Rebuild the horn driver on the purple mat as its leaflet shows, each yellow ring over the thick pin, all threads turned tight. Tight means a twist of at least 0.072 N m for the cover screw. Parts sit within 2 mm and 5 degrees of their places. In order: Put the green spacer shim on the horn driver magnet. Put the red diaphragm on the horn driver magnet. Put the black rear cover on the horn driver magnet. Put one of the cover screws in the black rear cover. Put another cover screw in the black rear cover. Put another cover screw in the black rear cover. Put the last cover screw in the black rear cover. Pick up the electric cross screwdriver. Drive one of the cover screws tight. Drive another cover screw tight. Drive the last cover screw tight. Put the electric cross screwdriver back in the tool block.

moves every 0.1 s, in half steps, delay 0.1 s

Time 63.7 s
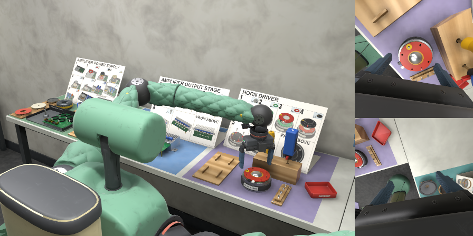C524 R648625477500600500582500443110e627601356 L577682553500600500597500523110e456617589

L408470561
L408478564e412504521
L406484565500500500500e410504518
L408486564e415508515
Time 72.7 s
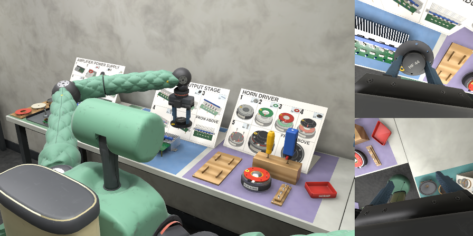C524 R648625477500600500582500443110e628602355 L507668622500600500588500452057e383623596

L581500422499534498500e582492511
L579498426499534498500e583494510
L579500426499534498500e585498509
L581500425500534500500e590496506
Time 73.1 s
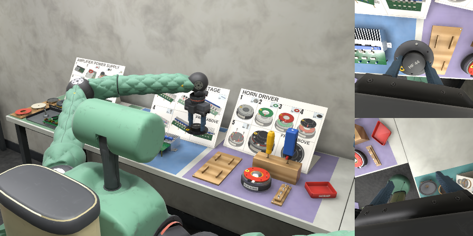C524 R648625477500600500582500443110e628601355 L526669604500600500570500429057e401620598

L581502422500532500500e594500504
L579500426500530500500e594502501
L581500425499530498500e595502498
L579500426499530498500e597502494
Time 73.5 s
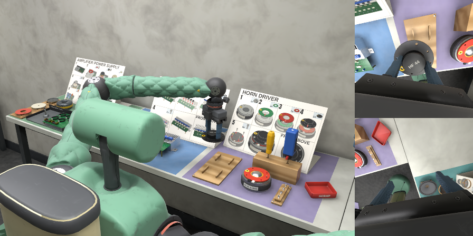C524 R648625477500600500582500443110e627601356 L543670588500600500552501415057e419619597

L580502423500530500500e598504492
L580504423500528500500e600506488
L580506423500526500500e603506484
L578508424499526498500e599508482
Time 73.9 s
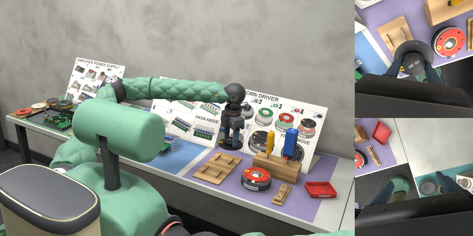C524 R648625477500600500582500443110e627601356 L560671572499600500533500406057e438618594

L575514423501524497500
L570522427501522497500
L562540436500520500500
L545554451500518500500
